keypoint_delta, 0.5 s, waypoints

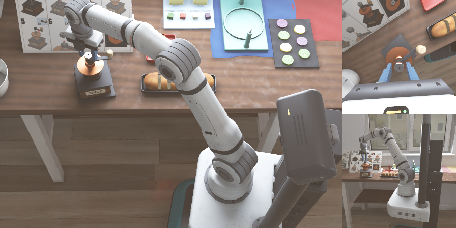R -250 1342 989, 0 100 0, 92 0 -39, 38. Base. Camera 1533, 2 87 49, 100 -2 0

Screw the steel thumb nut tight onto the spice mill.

R500500500533501481466501519 B500500500
